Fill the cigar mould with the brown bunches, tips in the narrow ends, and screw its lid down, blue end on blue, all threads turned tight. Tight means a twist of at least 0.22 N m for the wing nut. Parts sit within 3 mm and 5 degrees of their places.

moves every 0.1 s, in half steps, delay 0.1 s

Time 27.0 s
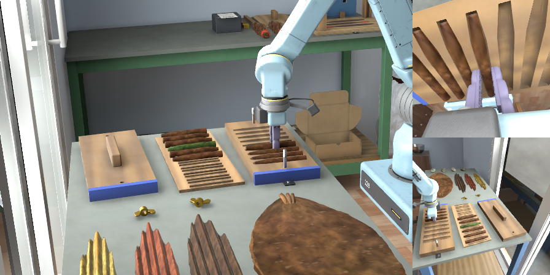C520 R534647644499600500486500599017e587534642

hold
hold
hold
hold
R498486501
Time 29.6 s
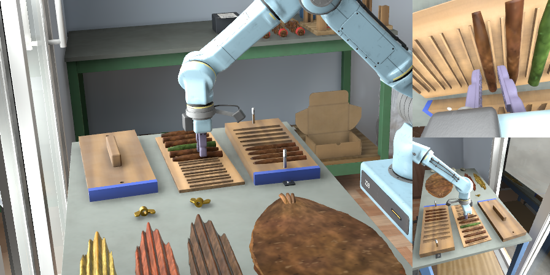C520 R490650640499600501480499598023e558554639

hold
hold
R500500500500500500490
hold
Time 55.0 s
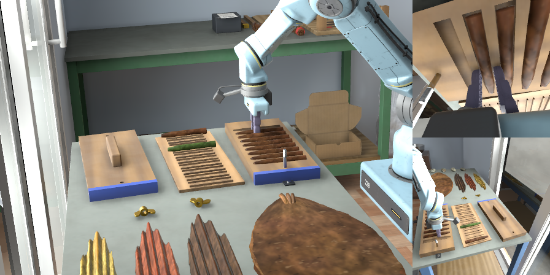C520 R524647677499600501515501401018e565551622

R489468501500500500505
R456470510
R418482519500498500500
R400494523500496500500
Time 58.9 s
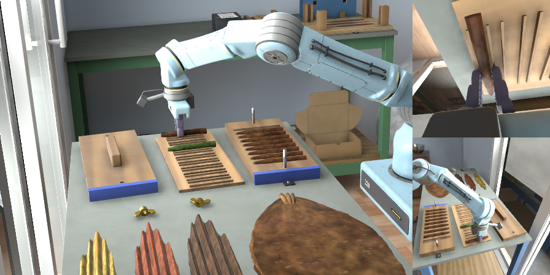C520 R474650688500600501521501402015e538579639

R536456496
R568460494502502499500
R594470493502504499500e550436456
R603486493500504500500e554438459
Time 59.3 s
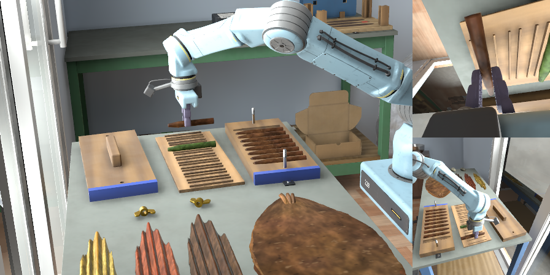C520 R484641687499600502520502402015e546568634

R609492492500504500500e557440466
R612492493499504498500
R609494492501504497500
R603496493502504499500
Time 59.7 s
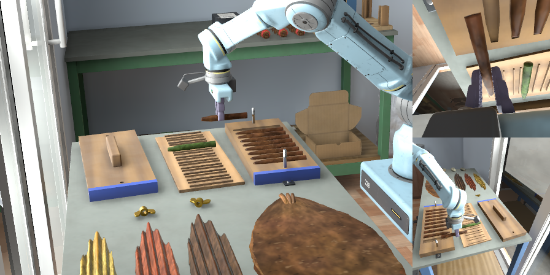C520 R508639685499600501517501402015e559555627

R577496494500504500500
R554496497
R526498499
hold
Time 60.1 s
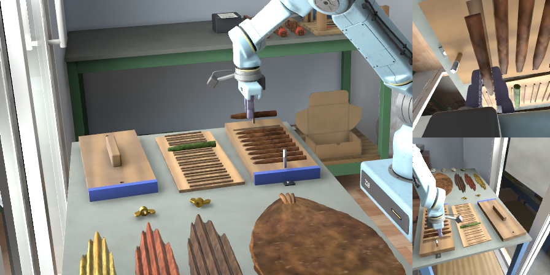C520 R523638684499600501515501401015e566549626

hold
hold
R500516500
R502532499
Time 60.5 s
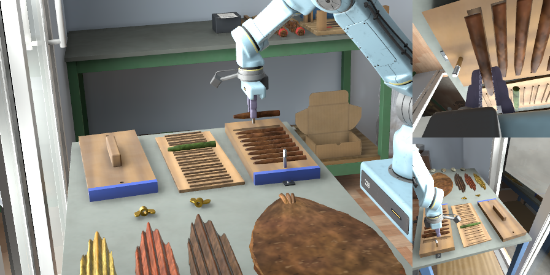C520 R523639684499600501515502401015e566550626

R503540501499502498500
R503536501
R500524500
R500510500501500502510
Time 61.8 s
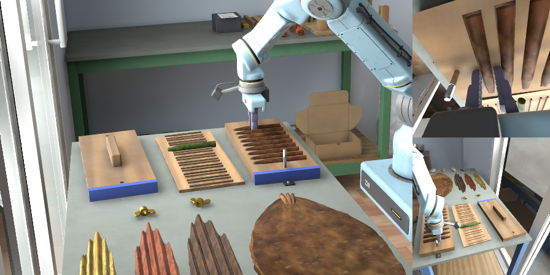C520 R523646684500600501515501401018e562552626

R474460488498458501500
R454462478497424499500
R442470472499406498500
R439476469499400498500
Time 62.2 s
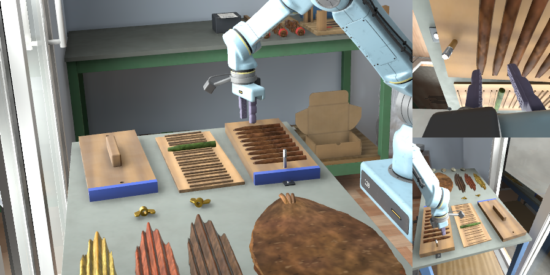C520 R515638680500600500559500419037e566548630

R436480468496396497500
R439482469498398496500
R439486469498398496500
R438490468498398496500
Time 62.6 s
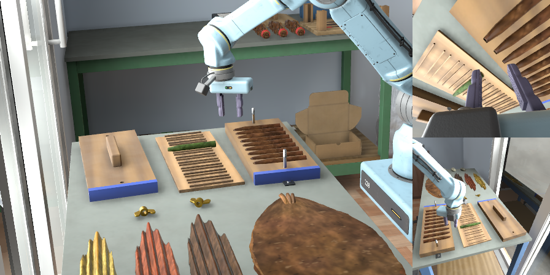C520 R501634673503600501599497484037e564549636

R436494468500396496500
R439498469501398497500
R437502470501396497500
R437506470501396497500
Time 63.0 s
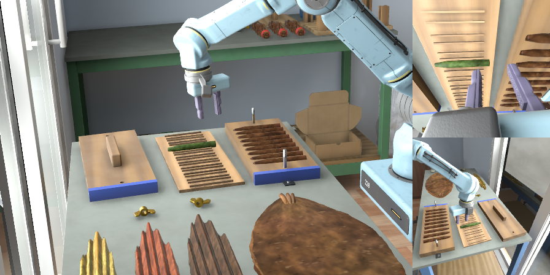C520 R487633667505600505581493558037e557554640

R438506468503396496500
R438504468504396498500
R439504469504398500500
R439506469504396500500
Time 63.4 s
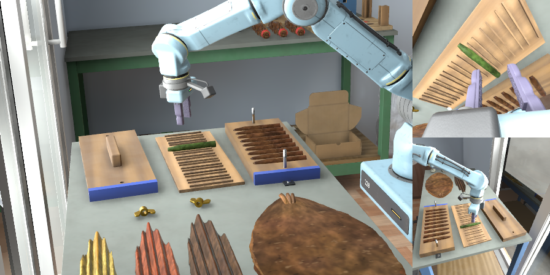C520 R474634660501599511517489598037e550561643

R437506470504396500500
R436504468504396503500
R437504470502396504500
R439504469502398504500
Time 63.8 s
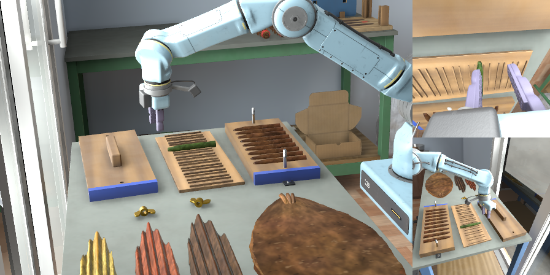C520 R460635653492599512443486581037e544568646

R437506470503398505500
R442504470503402505500
R445504473501408506500
R448504474500414504500
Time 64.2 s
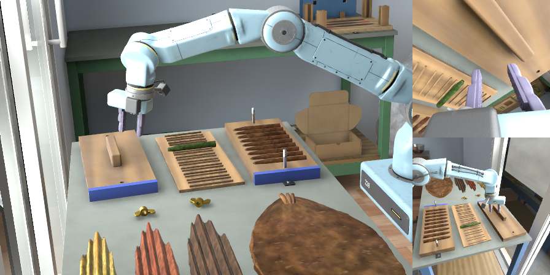C520 R448636647483598505404482522037e537579649

R455504479500428504500
R466504485499444503500
R478502491499464503500
R488502494498482501500
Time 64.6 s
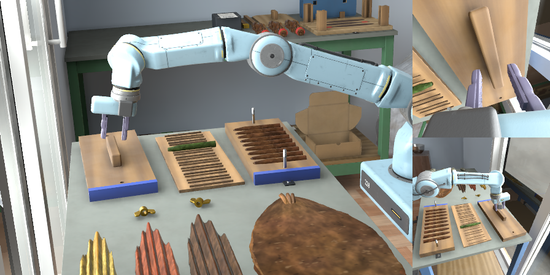C520 R440637644481598498404481480037e531594649

hold
hold
hold
R500506500
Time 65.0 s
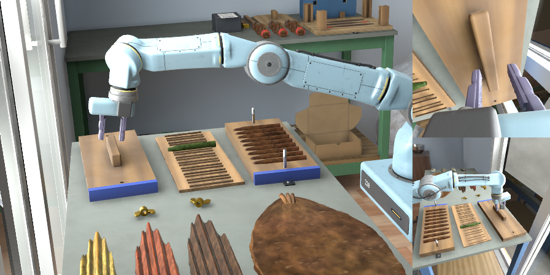C520 R440637643481598497404481477037e530596649

R499516498
R501530497
R501540497501502502500
R499534498
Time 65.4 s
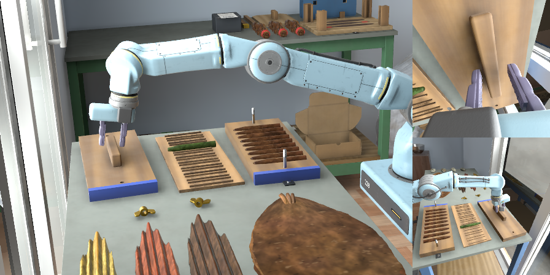C520 R440643643481598497404480478037e531594649

R499522498
R497514499
R496506500
R497504499
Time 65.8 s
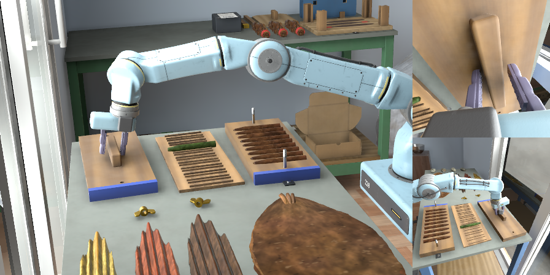C520 R439646643480598497404480478037e530595649

R499502498
hold
R500500500500500500473
hold
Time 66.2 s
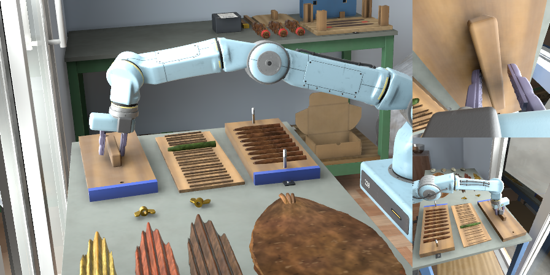C520 R439647642480598497404480478037e530595649

hold
hold
hold
hold
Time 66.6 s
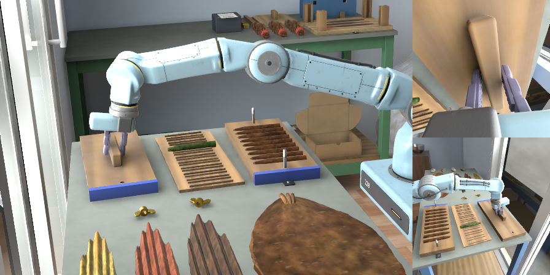C520 R439646643481598497404481478026e530596649

hold
hold
hold
hold
R498494501499500503500
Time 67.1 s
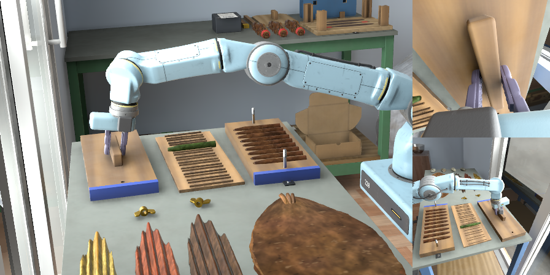C520 R439646643482598497404482478026e530596649

R504484500
R512468501500500500500
R523456502501500497500
R544446504502500495500
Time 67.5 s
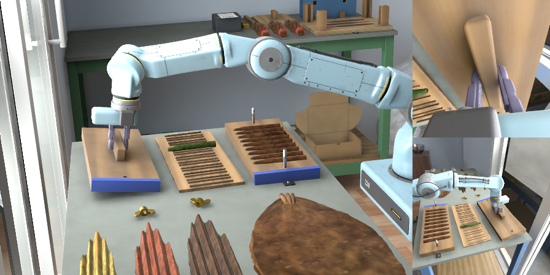C520 R443642643485599498404485478021e532591649

R566432508502502490500
R582426510503502488500
R587436510503502488500
R596446512503502488500
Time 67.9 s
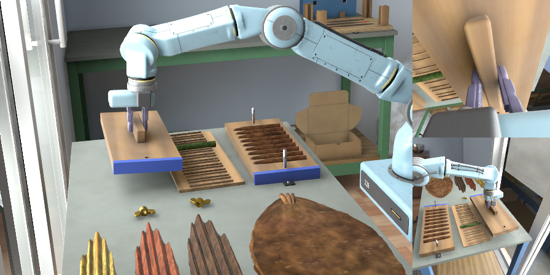C520 R459629645494600500402494479021e543570651

R601462512502502490500
R603478511502502495500
R607486511
R605494512500502500500
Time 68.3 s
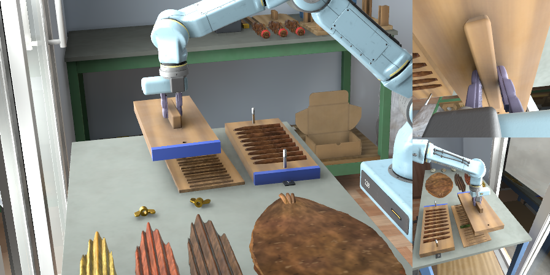C520 R481625647499600502402499480021e560551654

R605496512500504500500
R608498513500504500500
R605498512500504500500
R604498513
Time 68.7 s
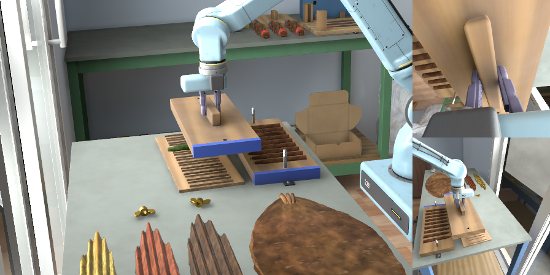C520 R504625650499600501401499483021e578538655

R605498512500502500500
R604498513500502500500
R599498513500504500500
R575498509
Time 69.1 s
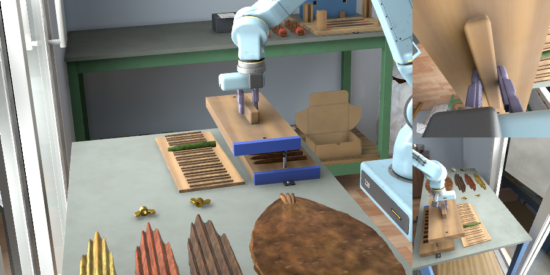C520 R526626652499600501401499485021e595531654

R549496505
R521496503
hold
hold
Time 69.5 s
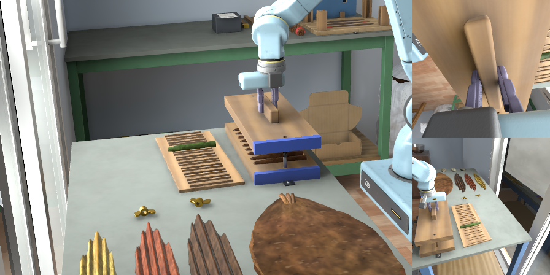C520 R533627653499600501401499485021e601529653

hold
R499498503
R497502504499500503500
R499504503
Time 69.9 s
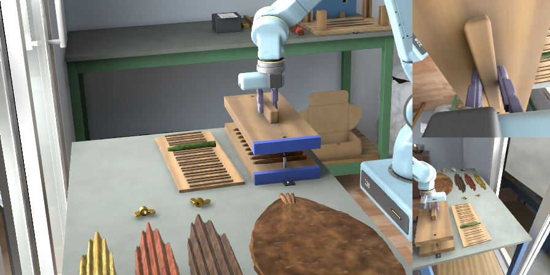C520 R533627653499600501401499485021e600529654

R500504500
R500504500
R500504500
hold
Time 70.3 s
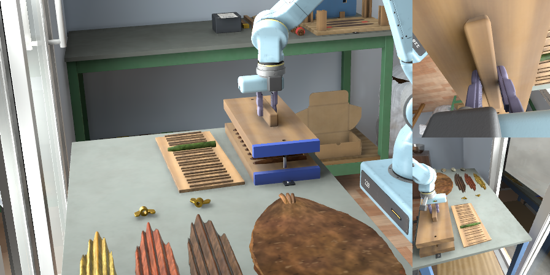C520 R533629653498600501401499485021e599529654

hold
hold
R500504500
R500512500
R500514500
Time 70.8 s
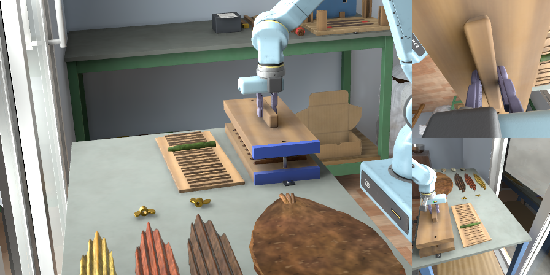C520 R533631653498600501401499485021e598530654

R502512499
hold
hold
hold
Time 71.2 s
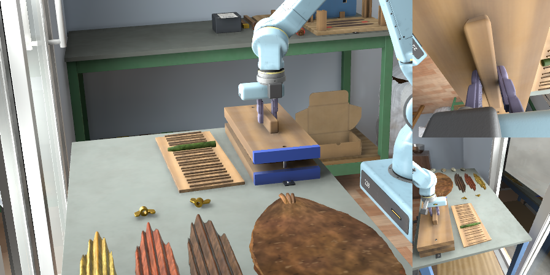C520 R533634653498600501401499486021e596530654

hold
R500506500
R500516500
R500518500
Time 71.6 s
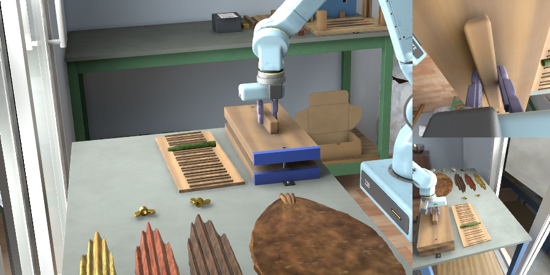C520 R533635653498600501401499485021e595531654

R500516500
R500510500
R500508500500500500512
hold
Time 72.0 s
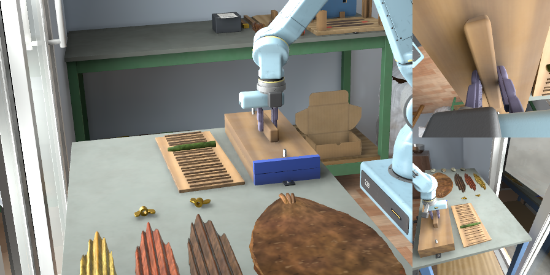C520 R533639653499600501401499485022e592532655

hold
hold
hold
hold
R503490501
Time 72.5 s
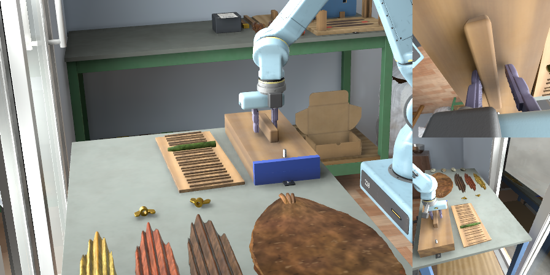C520 R533639653498600501401499485034e592532655

R505474502
R504454500
R501444497499500498521
R493460486497502499500
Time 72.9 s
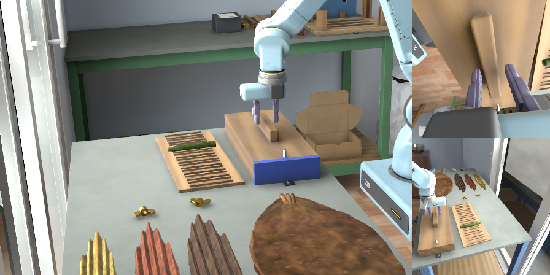C520 R534630653499600501401499485036e599529654

R484484470497506499500
R469496444496510500500
R458498425493512499500
R452498414493514499500
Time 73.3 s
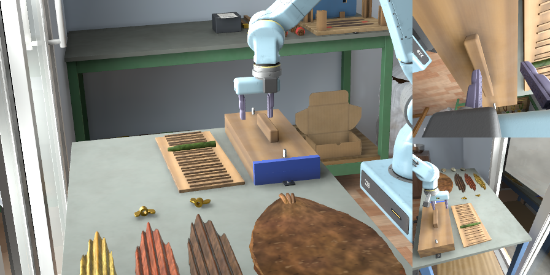C520 R527628642499600497400499492055e594531652

R451496410493516499500
R453498410493516499500
R450504409491516500500
R451510410492514502500
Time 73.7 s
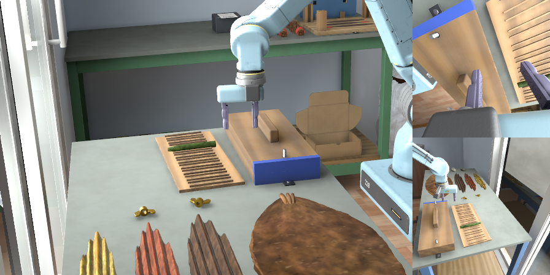C520 R516628623499600492400499504055e584535647

R452516412492514502500
R452526412492514502500
R451534415492512502500
R454538418494512501500
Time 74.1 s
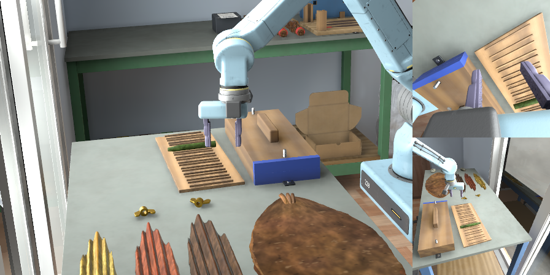C520 R506633604497599486401499514055e572542640

R455544420494512501500
R456546421492510502500
R457542428492510502500
R467532445495508503500
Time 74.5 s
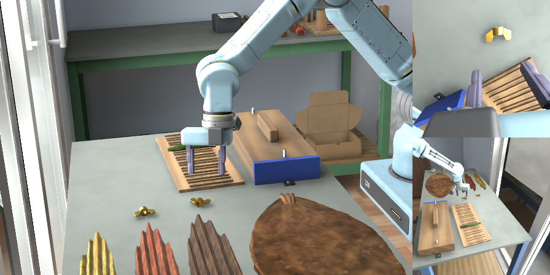C520 R496643587495598481402499522055e560553631

R479522466496506502500
R490508485
R497502495
hold
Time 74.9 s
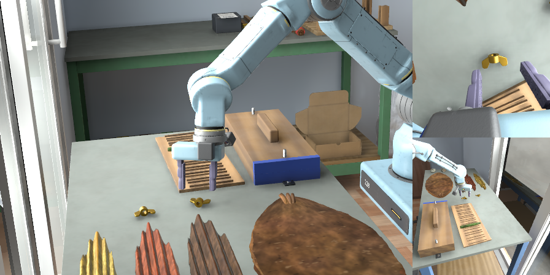C520 R493645582494598480403499524055e558556628

hold
R500514500
R501528497500502500500
R500536496500504500500
